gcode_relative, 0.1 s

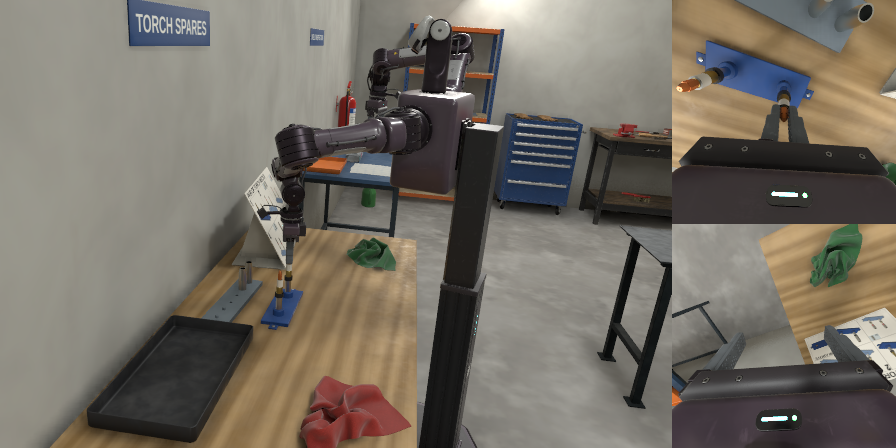R 376 -457 445, 0 0 -100, 0 100 0, 110. L 380 232 138, 0 0 -100, 48 -87 0, 11. Base. Camera -324 1616 775, 36 -88 -32, -92 -39 7

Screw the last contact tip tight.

T2 G91 G1 X0.0 Y0.0 Z0.0 A0.0 B0.0 C-11.6 S0.2
